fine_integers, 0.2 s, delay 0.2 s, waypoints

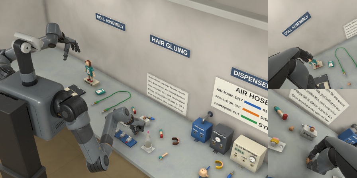R 491 -300 17, -1 0 -100, 86 -51 -1, 0, tips 16 37 124, 24 56 125, 6 44 69, -13 40 61. L 533 176 405, 0 0 -100, -100 0 0, 96, tips 17 13 122, 29 -106 123, 6 -107 125, -18 -107 121. Camera -739 -1004 1334, 71 41 -58, 50 -87 -1
49129,-29976,1735,-27216,-15538,173,0,1585,3697,12378,2432,5643,12521,560,4361,6895,-1322,4014,6078,53334,17591,40503,22210,-22210,-12,9600,1695,1275,12193,2906,-10600,12348,560,-10692,12459,-1799,-10700,12100

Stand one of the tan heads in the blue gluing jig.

48852,-29227,6577,-26427,-16855,176,0,1762,4476,12190,2335,4890,12231,560,4469,6531,-1320,4115,5860,53333,17600,40529,22150,-22270,-14,9600,1695,1275,12193,2906,-10600,12348,560,-10692,12459,-1799,-10700,12100
